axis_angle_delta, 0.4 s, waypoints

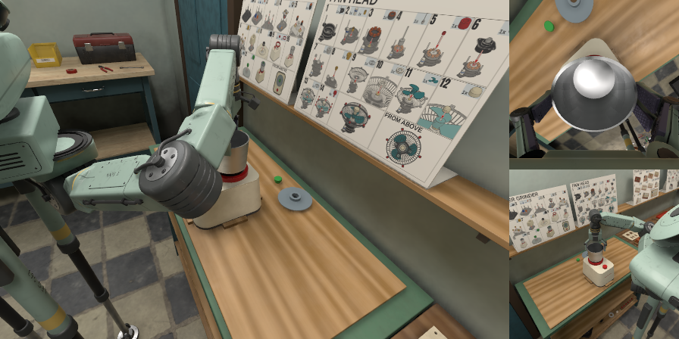R 614 5 247, 1 -1 -100, -64 -77 0, 114. Base. Camera 365 -591 615, 40 71 -58, 88 -47 3

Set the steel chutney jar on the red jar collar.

position: 0.0 0.0 -0.4; rotation: 0.91 0.08 -0.41 0.1; gripper: 10.6
base: 0.0 0.0 0.0
